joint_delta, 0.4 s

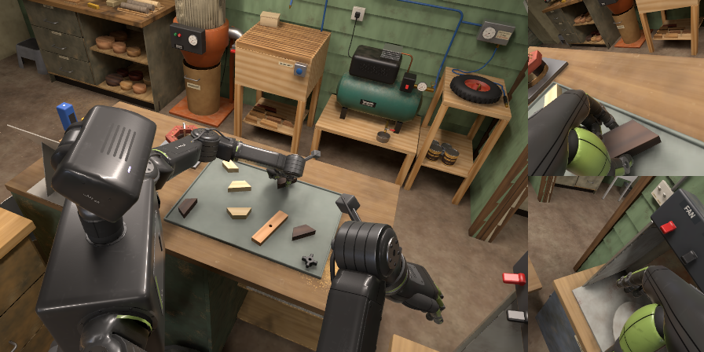R joints 114 46 -74 100 -98 98 -127, 491 -198 429, 0 0 -100, 100 0 0, 96, tips 15 -12 123, 21 106 124, 4 106 125, -13 107 122, -28 104 102. L joints 58 53 -69 73 -145 97 -47, 516 526 41, 19 13 -97, 35 -93 -5, 18, tips 15 -24 124, 15 -69 125, 7 -43 67, -10 -40 59, -21 -40 54. Torso joints 471. Base. Camera 185 -458 991, 18 72 -67, 98 -19 7

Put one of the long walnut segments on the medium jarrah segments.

R501500500501500501501500 L506632525644546549491485t501483496i502515495m500499496r499498496l500499499 B500500500
